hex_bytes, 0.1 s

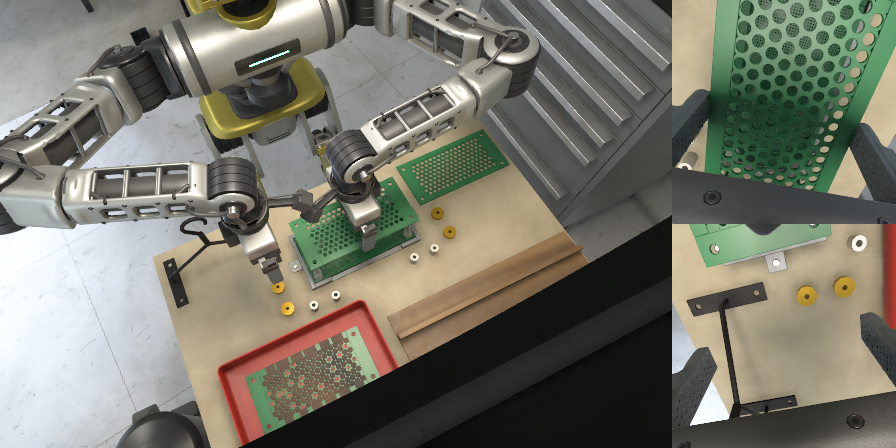R -160 706 294, -1 100 0, 42 1 -91, 110. L -6 760 368, 0 100 0, -43 0 90, 105. Base. Camera 850, -5 90 43, 100 5 0

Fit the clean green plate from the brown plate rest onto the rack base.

800800800800800800000800800827800800800230800800800
